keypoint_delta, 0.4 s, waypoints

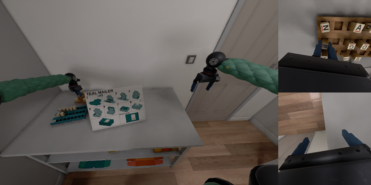R 431 396 522, 0 100 0, -99 0 -15, 110. L -624 634 733, 0 100 0, 97 0 -26, 19. Base. Camera 1478, 0 63 77, 100 0 0

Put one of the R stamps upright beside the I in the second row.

R500500500 L499460498492500505511501494 B500500500
